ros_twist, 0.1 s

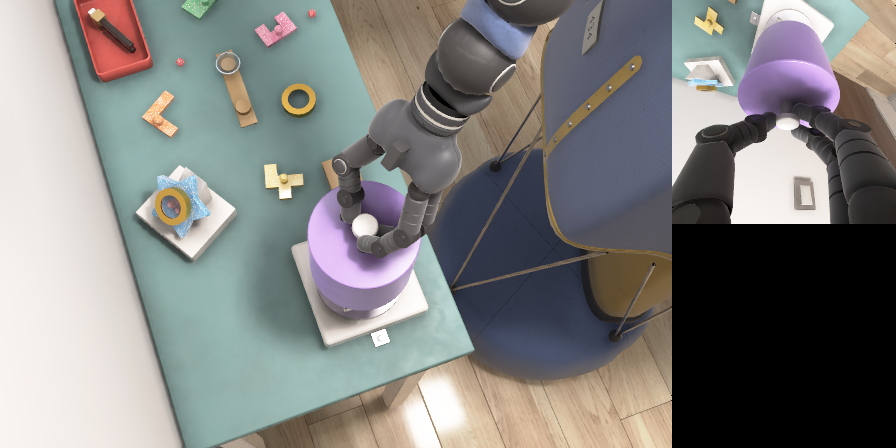R 452 245 271, 38 39 -84, -71 70 0, 18, tips 0 -20 175, 15 20 177, -15 21 178. Camera 472 556 1202, 1 -31 -95, -100 -4 0

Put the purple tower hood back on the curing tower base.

twist: {linear: {x: -0.002, y: 0.000, z: -0.157}, angular: {x: -0.05, y: 0.01, z: 0.00}}
gripper: {position: 0.003}
thumb: {thumb_x: 0.000, thumb_y: 0.000, thumb_z: 0.000}
index: {index_x: 0.000, index_y: 0.000, index_z: 0.000}
middle: {middle_x: 0.000, middle_y: 0.000, middle_z: 0.000}
